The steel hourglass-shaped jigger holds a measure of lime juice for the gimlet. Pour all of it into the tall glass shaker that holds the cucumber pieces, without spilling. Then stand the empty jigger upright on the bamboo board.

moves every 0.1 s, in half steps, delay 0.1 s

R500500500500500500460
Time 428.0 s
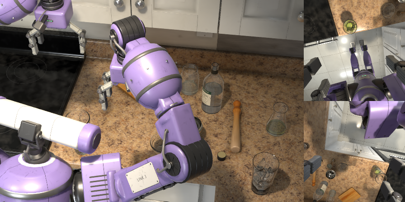C544 R487749499500600500401500516128e521730434 L431744553500600500599500484128e359723538

R504508505499504503460e514508507
R512520513499508507460e536522520
R526538522497514514500e563542532
R536554530497522519500e574556532
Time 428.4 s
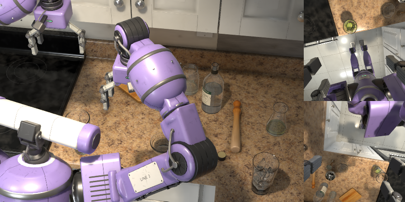C544 R489752501496600500402497520124e525732437 L431744553500600500599500484128e359723538

R543562536496528521460e572564527
R542564535496530521461e566570523
R538562534496528521500e555568512
R537560532496528521500e532550493
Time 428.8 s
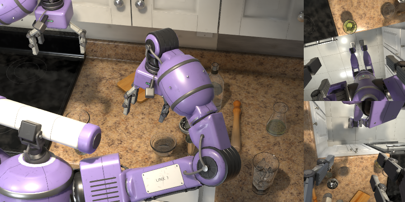C544 R499767509478597499412480543083e543749443 L431744553500600500599500484128e359723538

R536560530496528521500e507526469
R537560528496530521500e490506459
R539560527496530521500e491506463
R539558527496530521500e492506471
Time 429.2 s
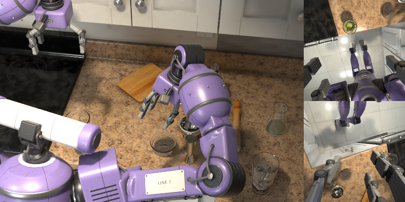C544 R506779515463593502426469559062e544753438 L431744553500600500599500484128e359723538

R537558528495530519500
R537556526495530519500
R533554523498530520500
R533554521498530520500
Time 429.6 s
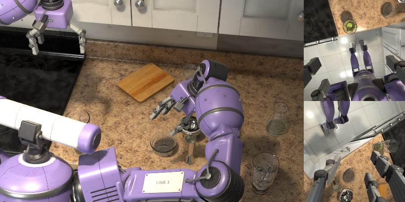C544 R515793522448585510450460577062e542753432 L431744553500600500599500484128e359723538

R532554519495528519500
R533552521495530519500
R533550521497530519500
R533550517498530520500
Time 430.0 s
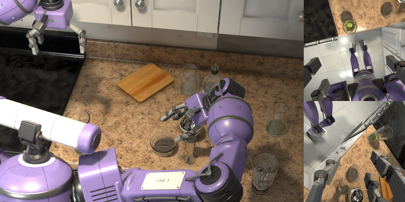C544 R521803526439577518472457586062e542754432 L431744553500600500599500484128e359723538

R529550514496530521500
R529548514495530519500
R529548514495530519500
R529548512496530521500
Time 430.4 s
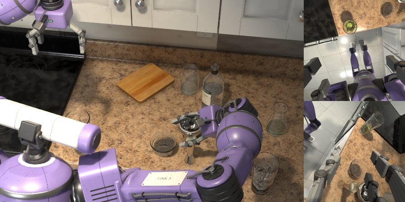C544 R527814529433568531498458591062e542755432 L431744553500600500599500484128e359723538

R526546511498530520500
R525544509497530519500
R525544507495530519500e503500507
R525544507496530521500
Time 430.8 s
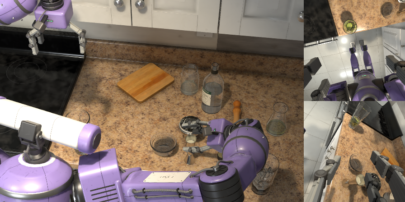C544 R534825531431556546529463588062e544756433 L431744553500600500599500484128e359723538

R526544506496530521500
R526542505497530519500
R522540502497530519500
R519540499496530521500
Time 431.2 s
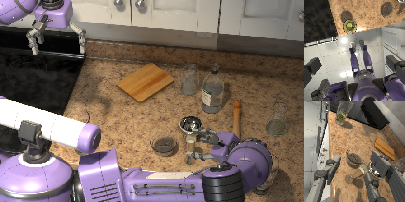C544 R539833532435548558550470581062e545758434 L431744553500600500599500484128e359723538

R521538498496532521500
R521538498497532519500
R520536496497530519500
R519536494498530520500
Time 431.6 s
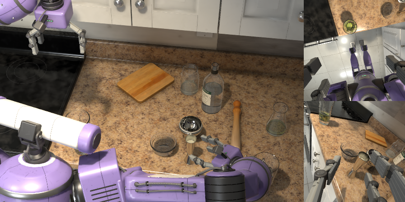C544 R543842532443540572572482567062e546760434 L431744553500600500599500484128e359723538

R519534494497528519500
R515530494496526517500
R512524493497520514500
R508516494499514509500
